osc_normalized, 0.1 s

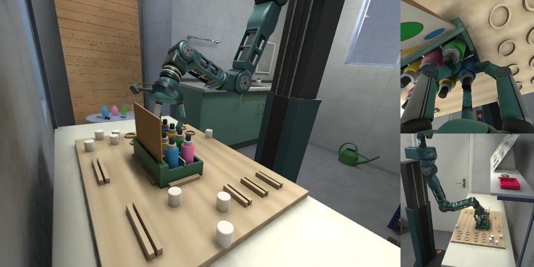R 482 175 952, 5 3 -100, -60 -80 -5, 28, tips 0 -22 152, 19 11 152, -20 11 152. Base. Camera 536 728 1158, -27 -89 -35, -96 27 8

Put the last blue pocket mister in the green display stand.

[0.000, -0.001, -0.003, 0.000, 0.000, 0.000, 0.62, 0.000, -0.032, 0.010, 0.038, 0.016, 0.013, -0.041, 0.019, 0.016, 0.000, 0.000, 0.000]
